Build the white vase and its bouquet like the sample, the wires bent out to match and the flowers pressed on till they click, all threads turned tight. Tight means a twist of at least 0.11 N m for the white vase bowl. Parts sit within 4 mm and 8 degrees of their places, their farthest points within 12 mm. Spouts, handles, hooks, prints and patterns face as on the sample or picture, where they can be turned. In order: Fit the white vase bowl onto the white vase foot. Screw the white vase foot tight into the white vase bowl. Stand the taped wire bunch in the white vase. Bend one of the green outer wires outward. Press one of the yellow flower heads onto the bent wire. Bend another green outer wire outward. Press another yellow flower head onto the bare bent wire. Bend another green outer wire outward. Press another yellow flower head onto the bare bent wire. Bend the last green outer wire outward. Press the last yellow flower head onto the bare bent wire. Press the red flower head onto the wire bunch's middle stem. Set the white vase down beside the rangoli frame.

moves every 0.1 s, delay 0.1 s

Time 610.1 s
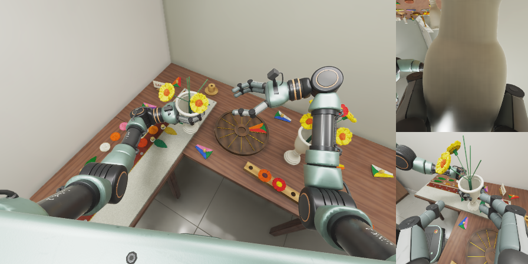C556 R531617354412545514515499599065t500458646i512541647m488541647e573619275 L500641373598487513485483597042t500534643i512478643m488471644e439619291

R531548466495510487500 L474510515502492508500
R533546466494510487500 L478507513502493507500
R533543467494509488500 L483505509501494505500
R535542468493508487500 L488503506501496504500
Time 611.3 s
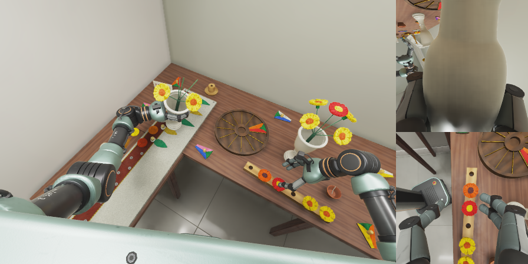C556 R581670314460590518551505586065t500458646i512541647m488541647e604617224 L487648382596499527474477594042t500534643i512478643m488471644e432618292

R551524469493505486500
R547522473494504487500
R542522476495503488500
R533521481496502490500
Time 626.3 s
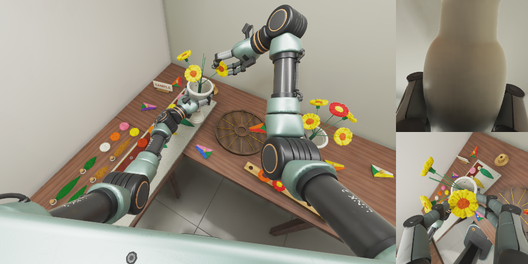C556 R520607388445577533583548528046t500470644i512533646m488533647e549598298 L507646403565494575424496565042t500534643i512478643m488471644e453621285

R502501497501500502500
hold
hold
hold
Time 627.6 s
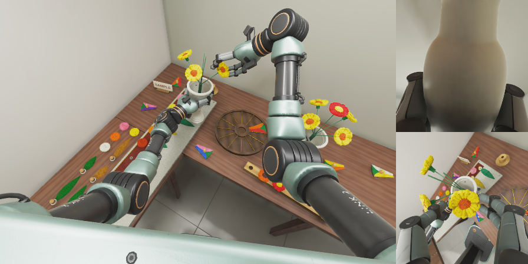C556 R520608388444576533582549528061t500461645i512539646m488539647e550600297 L507646403565494575424496565042t500534643i512478643m488471644e453621286

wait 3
R501497498
R503494497
R507489495
R511484494
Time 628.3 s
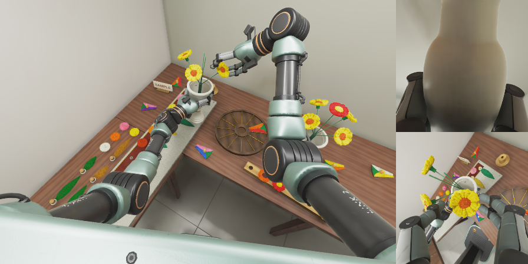C556 R521607387443576533582549529062t500460645i512539646m488539647e551600297 L507646403565494575424496565042t500534643i512478643m488471644e454621285

R514481493
R515479493
R513482493
R509488494
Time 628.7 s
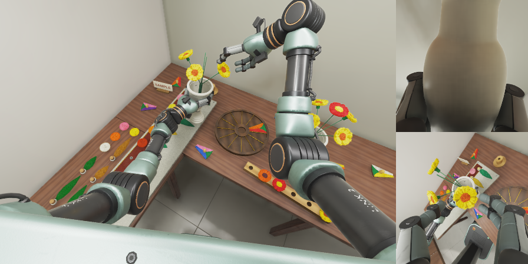C556 R526600385444576533582549528062t500460645i512539646m488539647e554598298 L507646403565494575424496565042t500534643i512478643m488471644e453621285

R505492496
hold
hold
hold
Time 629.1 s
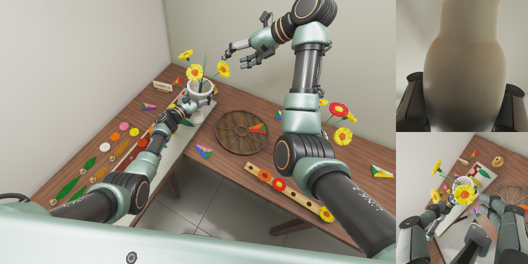C556 R528597384444576533582549528062t500460645i512539646m488539647e556597299 L507646403565494575424496565042t500534643i512478643m488471644e453621286

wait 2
R499499499
hold
R499499499
hold
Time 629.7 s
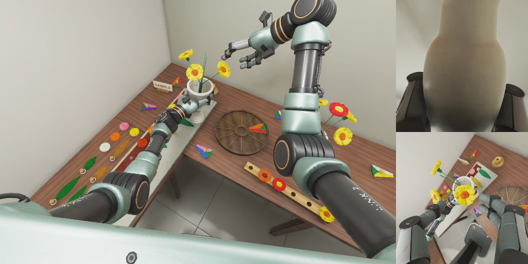C556 R528597384443576533582549528062t500460645i512539646m488539647e556597299 L507646403565494575424496565042t500534643i512478643m488471644e453621285

hold
R499498498501498500500t500504500i500496500m500496499 L500497497500501500500
R498496497503496501500t500512500i500488500m500488499 L501495495501503499500
R496494497504494501500t500512500m500488500 L503493493501506498500
R495493497506491501500t500512500i500488500m500488500 L505490491502508497500
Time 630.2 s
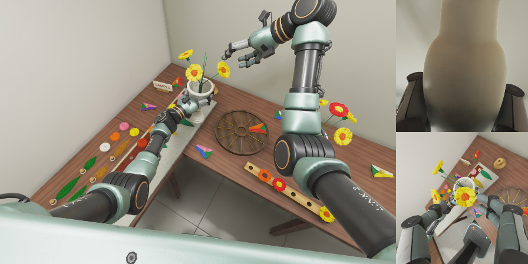C556 R528596384442574533581549533050t500466645i512533646m488533646e556597299 L507645402567492573426496567042t500534643i512478643m488471644e453621285

R493491496508488501500t500512500i500488500m500489500 L506488487502511496500
R493490495509486501500t500512500i500488500m500488500 L506486484502514495500
R492489495510484502500t500503500i500498500m500498500 L506485482502515495500
R492489494511483502500t500514495i500490497m500489497 L506485481503515495500
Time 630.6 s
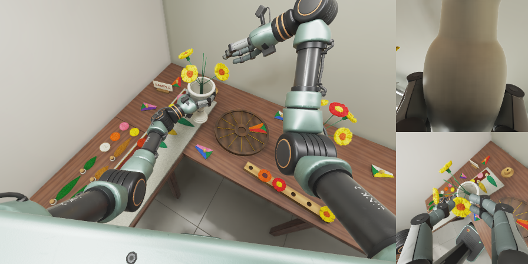C556 R524592383435570530572545552022t500480645i512520647m488520646e557597300 L510640397578486561439499579042t500534643i512478643m488471644e451620287

R492490493511484502500t500501500i500498500m500498500 L505485480502516495500
R492490493511484502500t500513495i500489497m500489497 L504485479502516495500
R493491492511483503500t500497502i500500501m500501501 L503485478501516496500
R494492492511484503500t500506498i500495499m500495499 L502486477501516496500
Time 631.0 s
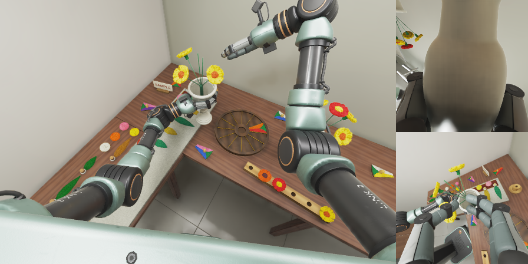C556 R521588381426563524556537575008t500488643i512514645m488514645e558595300 L512635388588478541458500591042t500534643i512478643m488471644e449619290

R494492491511484503500t500514494i500489496m500489496 L501486477501516496500
R494493490511484503500t500496502i500502501m500502501 L500487476501516496500
R495494490511484504500 L499487477501516497500
R496495490511485504500 L498488477501516498500
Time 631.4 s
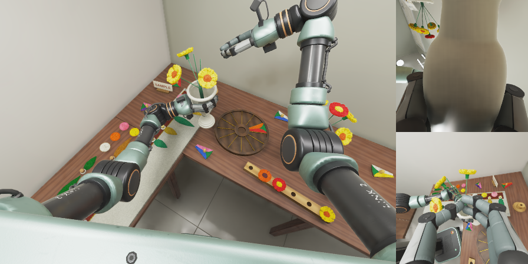C556 R518586377419557515534525591000t500493642i512509644m488509644e560595301 L513630378594472520480501598042t500534643i512478643m488471644e447618292

R497496489511485504500 L498489480500513498500
R496497489511485505500 L498491484500510498500
R492499490510487505500 L499494488501507499500
R488502491508489504500 L499495492501505500500
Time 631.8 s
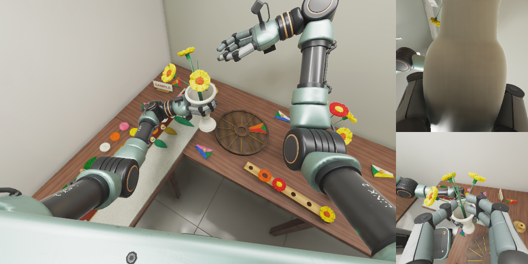C556 R516584373413549505512511599014t500484645i512515646m488515646e561594301 L512626371595469503497501600042t500534643i512478643m488471644e447616294

R486505492506492502500 L499496495500503500500
R486505494505494502500
R487504496
R489503497
